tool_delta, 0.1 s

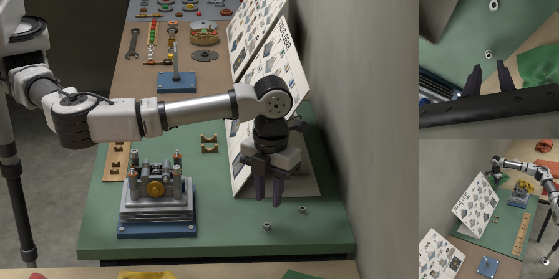R 109 808 1127, 0 100 -1, 81 0 -58, 28. Base. Camera 890, -1 51 86, 100 1 0

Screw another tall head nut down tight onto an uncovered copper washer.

R500500506500500474500 B500500500
